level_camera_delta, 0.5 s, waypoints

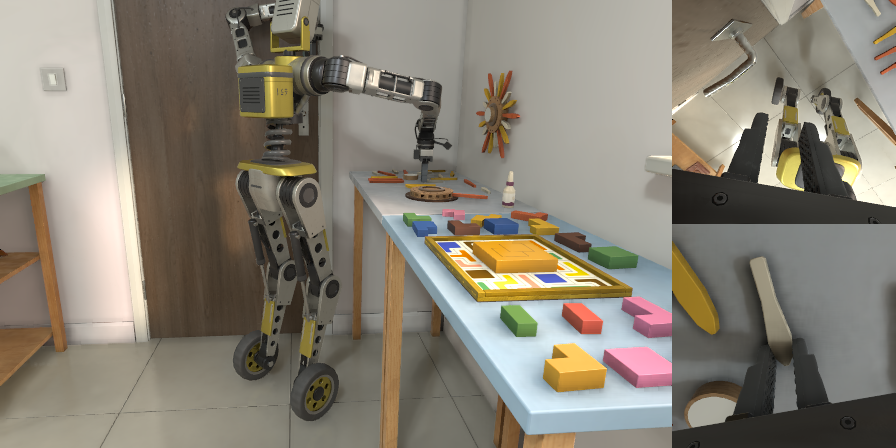R 349 303 1845, 0 100 0, -9 0 -100, 16. L -110 -155 2034, 0 100 0, 71 0 -70, 28. Base. Camera 1145, 0 26 97, 100 0 0

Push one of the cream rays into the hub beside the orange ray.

R502467493500491500484 L500500500500500500500 B500500500
